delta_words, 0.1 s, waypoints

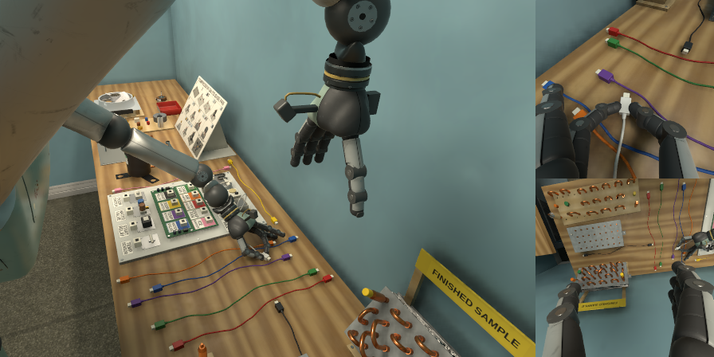R 109 285 467, 0 100 0, -38 0 93, 126, tips 0 -75 145, 23 74 147, 0 74 147, -23 74 147. L 22 792 828, 66 62 -42, -58 7 -81, 8, tips 0 14 143, 23 -89 140, 0 -12 144, -23 -96 135. Base. Camera 807, 3 53 85, 100 -5 0

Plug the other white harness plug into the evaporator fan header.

R right 0 tipaway 0 L near 1 tipaway 0 close 8t500461472i500503502m500553451r500508505 B500500500
